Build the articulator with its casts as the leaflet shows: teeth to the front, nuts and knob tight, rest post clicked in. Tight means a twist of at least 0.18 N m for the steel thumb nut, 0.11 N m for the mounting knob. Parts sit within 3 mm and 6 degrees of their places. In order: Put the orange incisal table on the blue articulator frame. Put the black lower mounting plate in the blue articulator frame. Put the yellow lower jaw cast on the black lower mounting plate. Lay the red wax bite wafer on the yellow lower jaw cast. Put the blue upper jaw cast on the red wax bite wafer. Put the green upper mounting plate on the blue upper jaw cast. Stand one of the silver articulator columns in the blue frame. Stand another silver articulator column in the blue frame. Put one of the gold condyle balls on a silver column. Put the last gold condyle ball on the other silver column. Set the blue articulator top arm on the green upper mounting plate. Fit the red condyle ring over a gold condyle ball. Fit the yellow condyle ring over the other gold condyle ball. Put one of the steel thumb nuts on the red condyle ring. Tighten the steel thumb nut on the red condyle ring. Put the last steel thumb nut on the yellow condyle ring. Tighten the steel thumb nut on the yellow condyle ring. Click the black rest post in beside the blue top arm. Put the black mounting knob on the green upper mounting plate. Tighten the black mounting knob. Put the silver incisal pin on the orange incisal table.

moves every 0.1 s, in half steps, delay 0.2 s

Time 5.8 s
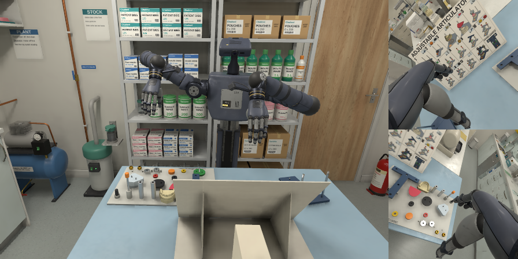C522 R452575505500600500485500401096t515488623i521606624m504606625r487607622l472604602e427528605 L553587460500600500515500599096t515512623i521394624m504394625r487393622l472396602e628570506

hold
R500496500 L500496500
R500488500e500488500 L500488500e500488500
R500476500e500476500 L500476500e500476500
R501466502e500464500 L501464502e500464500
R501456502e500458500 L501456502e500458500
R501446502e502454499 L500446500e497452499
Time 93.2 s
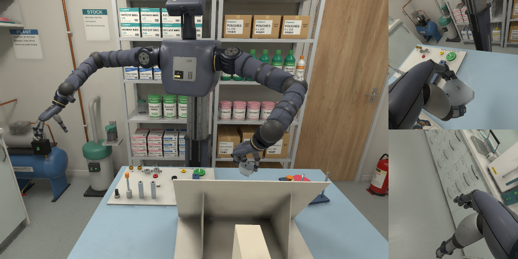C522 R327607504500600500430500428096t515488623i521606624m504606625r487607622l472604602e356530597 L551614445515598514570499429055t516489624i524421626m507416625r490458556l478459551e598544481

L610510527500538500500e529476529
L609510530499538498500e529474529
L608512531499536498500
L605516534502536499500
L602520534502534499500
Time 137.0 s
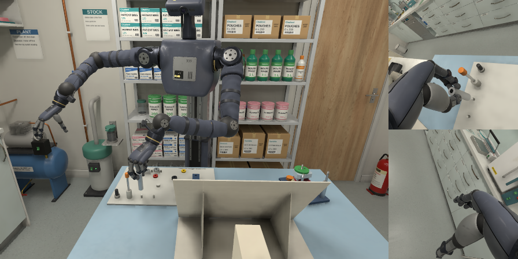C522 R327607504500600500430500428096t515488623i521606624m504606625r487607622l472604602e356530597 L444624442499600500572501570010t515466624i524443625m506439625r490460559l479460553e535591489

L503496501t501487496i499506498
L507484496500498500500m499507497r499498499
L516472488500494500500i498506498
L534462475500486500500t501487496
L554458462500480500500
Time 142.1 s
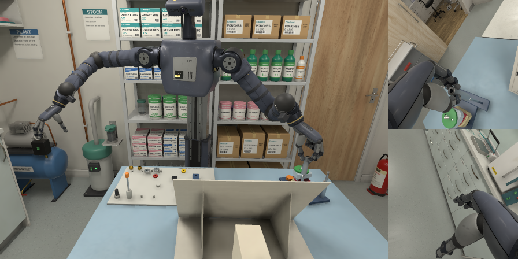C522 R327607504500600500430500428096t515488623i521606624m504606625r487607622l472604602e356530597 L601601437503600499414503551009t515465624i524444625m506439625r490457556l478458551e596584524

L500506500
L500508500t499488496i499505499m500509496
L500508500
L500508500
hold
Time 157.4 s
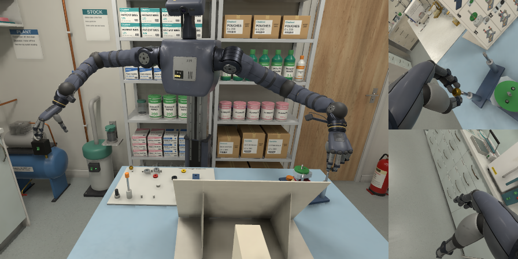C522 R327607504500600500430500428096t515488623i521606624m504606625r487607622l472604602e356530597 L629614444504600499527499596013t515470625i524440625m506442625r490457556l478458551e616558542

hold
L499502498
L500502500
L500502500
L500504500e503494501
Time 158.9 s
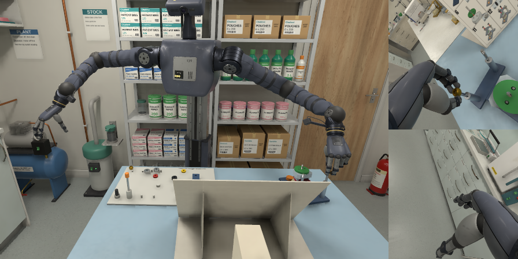C522 R327607504500600500430500428096t515488623i521606624m504606625r487607622l472604602e356530597 L628618443505600499527500596012t514469624i524440625m506443625r490457556l478458551e615559542

L498512501
L498510501
L498510501
L498510501t502489497i499506498
L498512501t502491498i499505498
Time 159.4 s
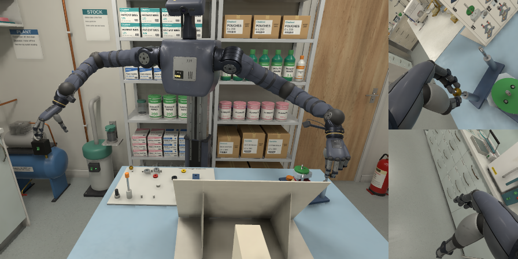C522 R327607504500600500430500428096t515488623i521606624m504606625r487607622l472604602e356530597 L628621443505600498527500596012t514469624i524440625m506444625r490457556l478458551e615560542

L498512501t502490498i499506498
L498510501t502488497m500504498
L498510501i499506498
L498510501t503488497m500505498
L498510501
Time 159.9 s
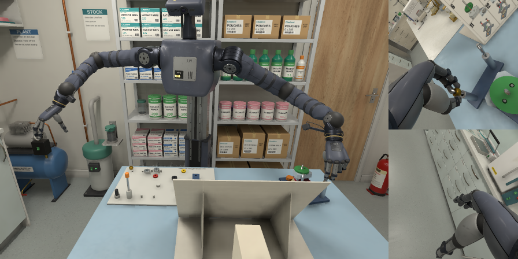C522 R327607504500600500430500428096t515488623i521606624m504606625r487607622l472604602e356530597 L628624443505600499527500596012t514469624i524441625m506443625r490457556l478458551e614561541

L498512501
L498512501
L498510501
L498506501
hold
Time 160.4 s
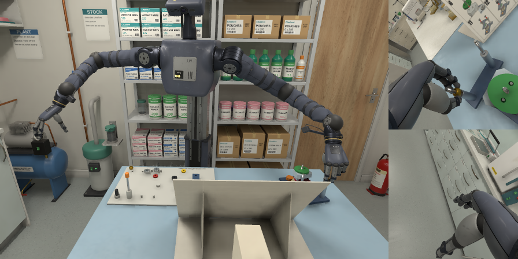C522 R327607504500600500430500428096t515488623i521606624m504606625r487607622l472604602e356530597 L628627443505600499527500596012t514469624i524441625m506444625r490457556l478458551e614562541

hold
Lt502493498i499504499m500503499
L498498501t500499500i500501500m500501500
L498496501t500501500i500499500m500499500
L498492501t500502500i500498500m500497500
L495480499t500503500i500496500m500496500
L486466497500502500500t501506500i500494500m500491500r500501501l500501501
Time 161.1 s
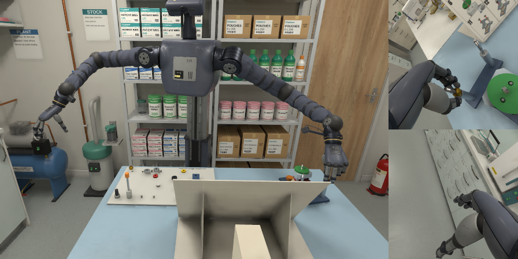C522 R327607504500600500430500428096t515488623i521606624m504606625r487607622l472604602e356530597 L628627443505600499527500596014t514470625i524440625m506443625r490457556l478458551e613563541

L467456492500506500500t501512500i500487500m500484500r500501502l500500503
L445454487500510500500t501509500i500488500r500502506l500501504
L423458481500516500500r500501504l501502506e510480494
L405464478501518502500r500501507e511480487
L396472479501520502500r500501505l500500502e508486479
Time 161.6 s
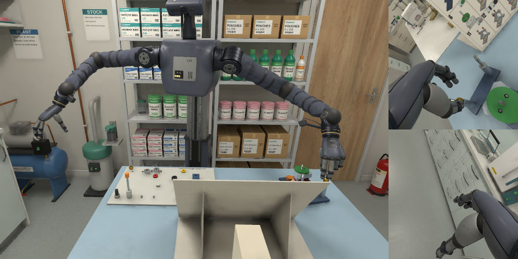C522 R327607504500600500430500428096t515488623i521606624m504606625r487607622l472604602e356530597 L621618442505600498531500595040t515481625i524427625m506426625r490458559l478459554e615560542

L393480481501520502500r500501503l500500502e506490475
L392486484501522502500r500500501e505490469
L391488487500522500500r500500501e505486462
L391492489499522503500l501501500e505484457
L392494491499522503500
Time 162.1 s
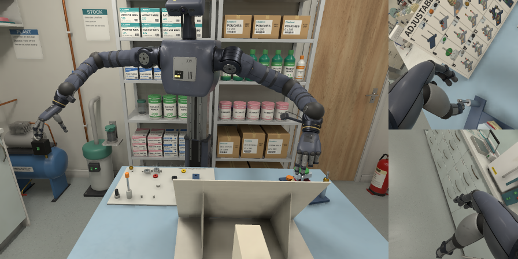C522 R327607504500600500430500428096t515488623i521606624m504606625r487607622l472604602e356530597 L594611437504600498548499588044t515483625i524424625m506424625r490460565l478460559e617556536

L391496494501522502500
L389498498501522502500
L390500499499522503500
L390502504499522503500
L392504507499522503500e478518445
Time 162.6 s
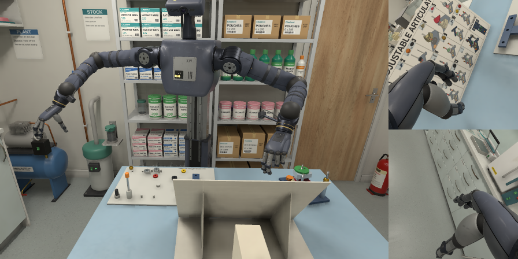C522 R327607504500600500430500428096t515488623i521606624m504606625r487607622l472604602e356530597 L565610435504600498565499576044t515483625i524424625m506424625r490460566l479461559e618550522

L391504510499522503500e464556456
L388506512501522502500
L390506515501524502500
L391506517501524502500
L391508522499524503500
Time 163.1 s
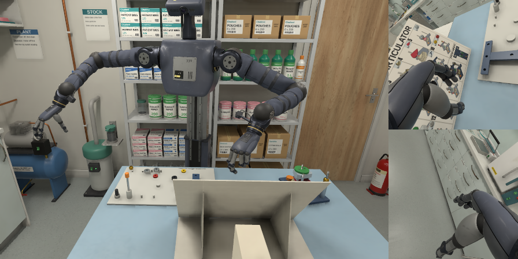C522 R327607504500600500430500428096t515488623i521606624m504606625r487607622l472604602e356530597 L536611438502600498579499561044t515483625i524424625m506424625r490460566l479461559e610558508

L392510526498522501500
L394510529500522500500
L396510533501524502500
L397512535501524502500
L399516538501522502500
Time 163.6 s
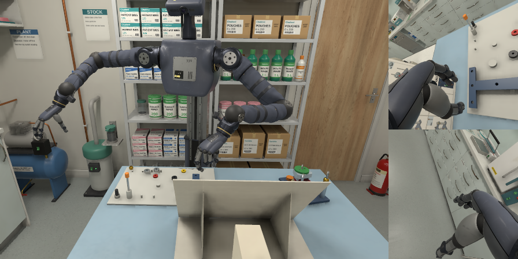C522 R327607504500600500430500428096t515488623i521606624m504606625r487607622l472604602e356530597 L507614444502600498590500543044t515483625i524424625m506424625r490460566l479461559e593575499

L400516540500522500500
L400516544500522500500
L401514546501522502500
L403516548501522502500
L405518551501522502500
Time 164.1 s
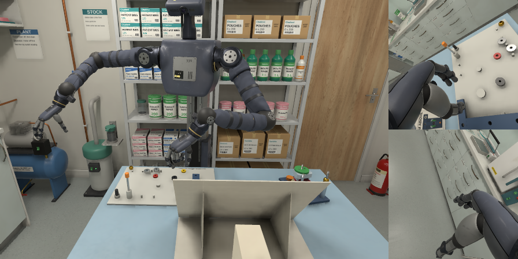C522 R327607504500600500430500428096t515488623i521606624m504606625r487607622l472604602e356530597 L480618455501600499597499523044t515483625i524424625m506424625r490460566l479461559e573585492

L407520554500522500500
L408520556500522500500
L410522560501520502500
L411522561501520502500
L414524562500520500500e421514516
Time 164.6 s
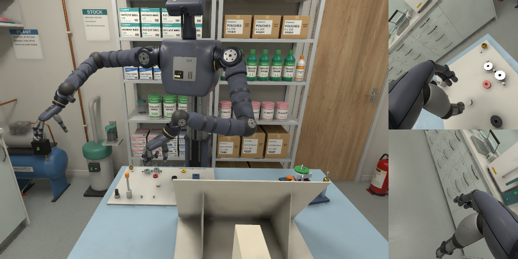C522 R327607504500600500430500428096t515488623i521606624m504606625r487607622l472604602e356530597 L454623469501600499600499503044t515483625i524424625m506424625r490460566l479461559e552590490

L416526563500520500500
L418530566501520502500
L420532565501520502500
L430536559501518502500
L445536548501514502500
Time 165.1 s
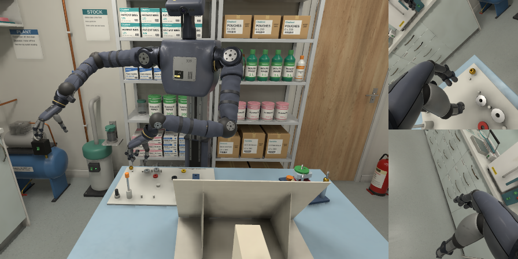C522 R327607504500600500430500428096t515488623i521606624m504606625r487607622l472604602e356530597 L431630486501600500599499484044t515483625i524424625m506424625r490460566l479461559e531593493

L466532532500508500500e468494505
L483526518498504501500e487490489
L494514506e498492489
L500506500501500502500
hold
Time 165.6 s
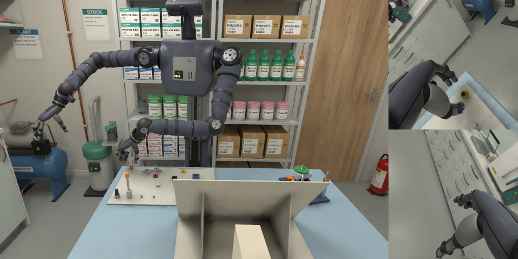C522 R327607504500600500430500428096t515488623i521606624m504606625r487607622l472604602e356530597 L419639497501600500596499473044t515483625i524424625m506424625r490460566l479461559e520592496

hold
L501510502t500495500i500504500m501504500
L503522501i500505500
L504530502t500495500i500505500m500505500
L503528501t500495500i500505500m500505500
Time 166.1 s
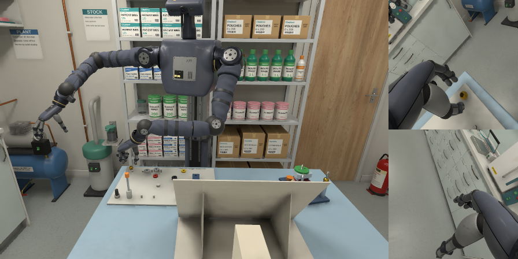C522 R327607504500600500430500428096t515488623i521606624m504606625r487607622l472604602e356530597 L418640497500600500596500473042t515482625i524425625m506425625r490460566l479461559e520592495

L503522501t500495500i500505500m500505500
L500516500t500495500i500505500m500505500
L500510500t500495500i500505500m500505500
Lt500495500i500505500m500505500
Lt500495500i500505500m500505500
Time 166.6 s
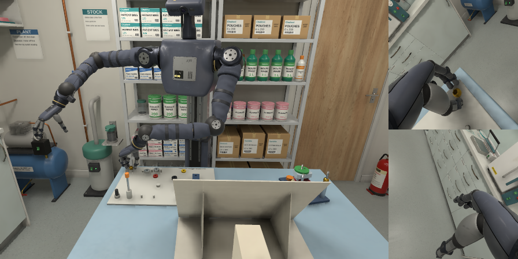C522 R327607504500600500430500428096t515488623i521606624m504606625r487607622l472604602e356530597 L419647497500600500596500473025t515474625i524433625m506433625r490460566l479461559e520593497

Lt500495500i500506500m500505500
Lt500499500i500506500m500501500
Lt500497499i499501499m500501499
L500502500t500492497i499502498m500503498r500500499
Lt501486496i499504498m500505498r500500497l500500498
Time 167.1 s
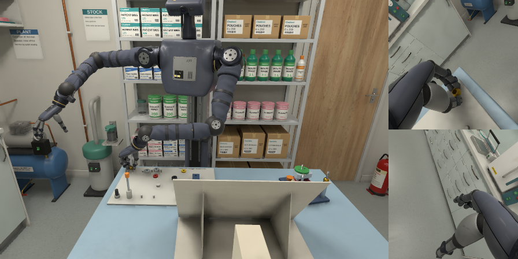C522 R327607504500600500430500428096t515488623i521606624m504606625r487607622l472604602e356530597 L419647497500600500596500473015t515470625i524441626m506439626r490460566l479461559e520593497

L500496500t501489497i499504499l501500497
L501490502r500500497
L500482500i499505499m499506498r500500497l501499497
L502476499r500500497
L502472499r500500497l500500498
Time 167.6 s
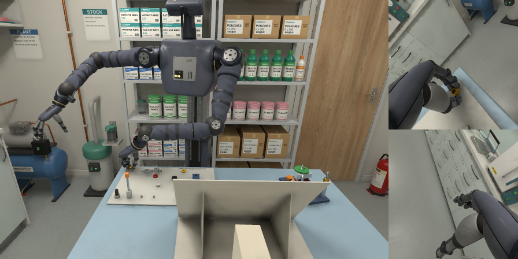C522 R327607504500600500430500428096t515488623i521606624m504606625r487607622l472604602e356530597 L419647497500600500596500473013t515467624i524440625m507439625r490460563l479461557e520593497

L500472500i499505498r500500497l500500498
L500476500t501489497l500500498
L500482500r500499498l500499498
hold
Ll500499499
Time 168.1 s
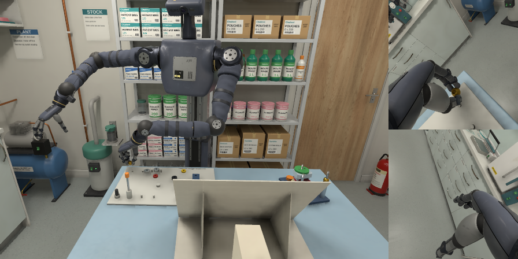C522 R327607504500600500430500428096t515488623i521606624m504606625r487607622l472604602e356530597 L419640497500600500596500473013t515468624i524441625m506439625r490460559l479460553e520592495

Lt501488497r499499499l500499499
Li499505498m500506497
L502496499i499506498r500499499l500499499
L505486490t501488496r500498499
L511474479t501487496
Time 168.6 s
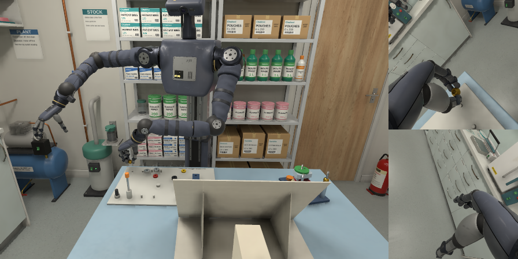C522 R327607504500600500430500428096t515488623i521606624m504606625r487607622l472604602e356530597 L419639497500600500596500473013t515467624i524440625m506439625r490459557l478459551e520592495

L522468459
L532464441
L544462422
L552464412
L559468408
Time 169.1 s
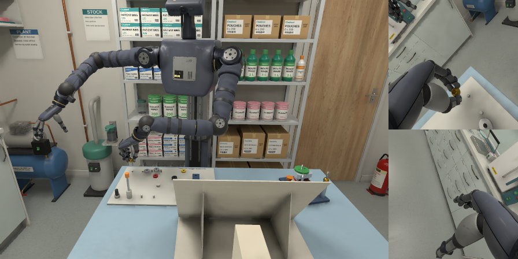C522 R327607504500600500430500428096t515488623i521606624m504606625r487607622l472604602e356530597 L423632489500600500596500473012t515467624i524441625m506439625r490457556l478458550e524589490

L560470410
L564472412
L567474415498500501500
L572476419
L575476419
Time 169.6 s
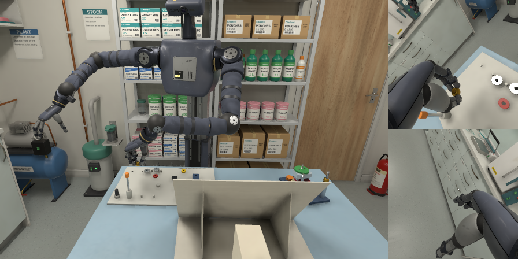C522 R327607504500600500430500428096t515488623i521606624m504606625r487607622l472604602e356530597 L438624465500600500596500473012t515467624i524441625m506439625r490457556l478458550e535583480

L580478423
L585478427
L587478431
L590480436
L594482443
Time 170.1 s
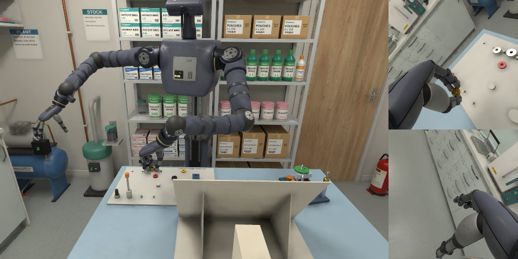C522 R327607504500600500430500428096t515488623i521606624m504606625r487607622l472604602e356530597 L458618444499600500596501473012t515467624i524440625m506439625r490457556l478458550e549577474

L597480448
L600482453
L603484458500500500500
L606484466
L607484472
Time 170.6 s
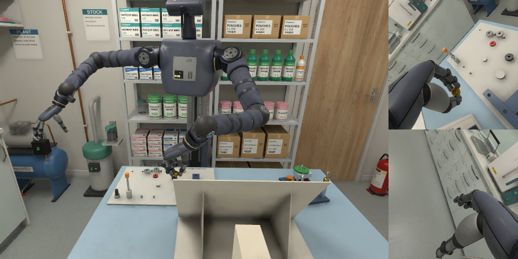C522 R327607504500600500430500428096t515488623i521606624m504606625r487607622l472604602e356530597 L483612429499600499596501473012t515467624i524440625m506439625r490457556l478458550e563571473

L609486478
L610488485
L610490489500500500500
L611490494e561472524
L613490501
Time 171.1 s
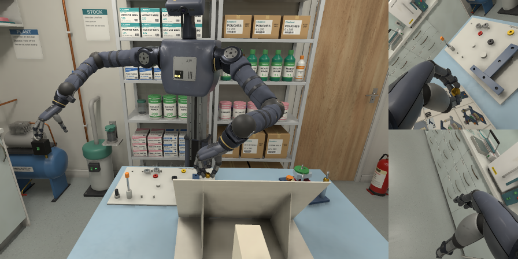C522 R327607504500600500430500428096t515488623i521606624m504606625r487607622l472604602e356530597 L512609422499600499596501473012t515467624i524441625m506439625r490457556l478458550e578566477

L614490506
L612494511
L612494514500500500500
L609496518
L610498522
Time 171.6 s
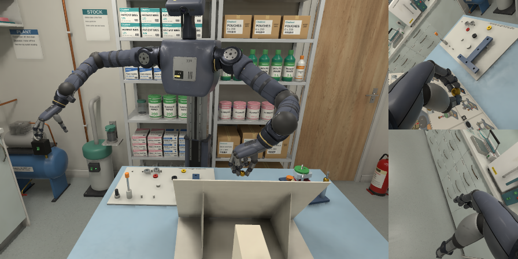C522 R327607504500600500430500428096t515488623i521606624m504606625r487607622l472604602e356530597 L542606422499600499596501473012t515467624i524441625m506439625r490457556l478458550e594559484

L610498527
L609500530
L607502533
L605506534
L602510536e529460529
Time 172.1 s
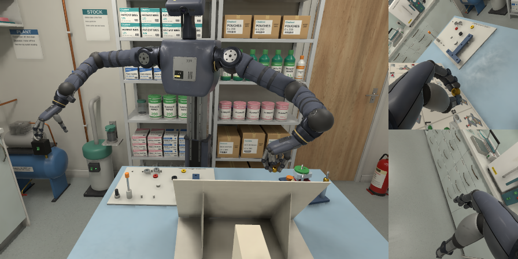C522 R327607504500600500430500428096t515488623i521606624m504606625r487607622l472604602e356530597 L571606427498600499596501473012t515467624i524441625m506439625r490457556l478458550e606551494

L595514536500500500500t500487496
L578518532
L559522525
L534524514
L513522506
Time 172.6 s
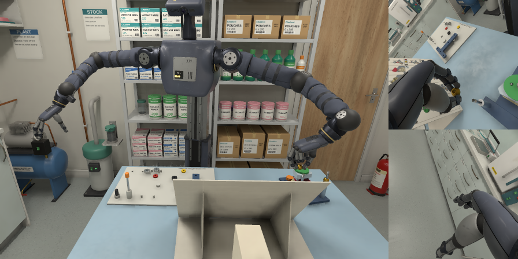C522 R327607504500600500430500428096t515488623i521606624m504606625r487607622l472604602e356530597 L597609436498600499596502473012t515467624i524441625m506439625r490457556l478458550e613542501

L503516501
L500508500
hold
hold
hold
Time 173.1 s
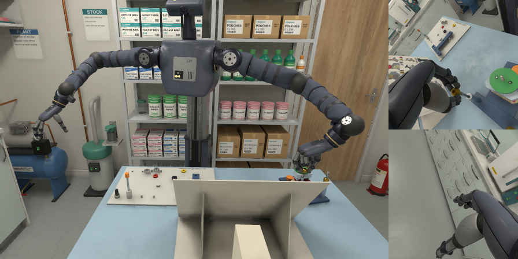C522 R327607504500600500430500428096t515488623i521606624m504606625r487607622l472604602e356530597 L602613438498600499596502473012t514467624i524441625m506439625r490457556l478458550e613544502

L500502500
L499506498
L499506498
L500506500
L500504500
L500504500
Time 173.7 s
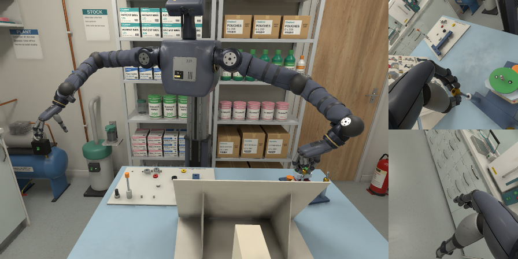C522 R327607504500600500430500428096t515488623i521606624m504606625r487607622l472604602e356530597 L602614438498600499596501473012t514467624i524441625m506439625r490457556l478458550e613545501

L500504500
L500506500
L500506500
L500508500
L500510500
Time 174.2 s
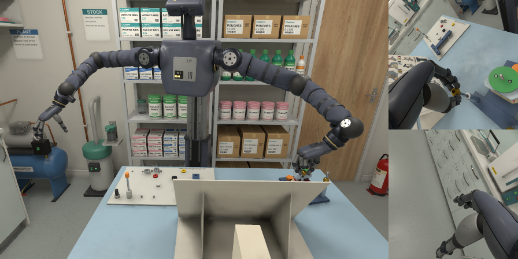C522 R327607504500600500430500428096t515488623i521606624m504606625r487607622l472604602e356530597 L602616438498600499596502473012t514467624i524441625m506439625r490457556l478458550e612546501

L500510500t502487496m500507497
L500510500
L500510500
L500510500499500498500
L500510500
